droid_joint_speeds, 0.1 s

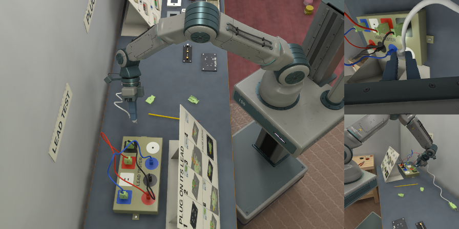R joints 30 51 -19 92 61 68 -40, 547 -264 148, 34 54 -77, -56 -54 -63, 13. Torso joints 598. Base. Camera 844 381 1238, -32 -44 -84, -80 60 -1

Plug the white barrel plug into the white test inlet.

[-0.03, -0.12, 0.12, 0.22, -0.03, -0.25, -0.76, 1.00, 0.000, 0.000, 0.000, 0.00]
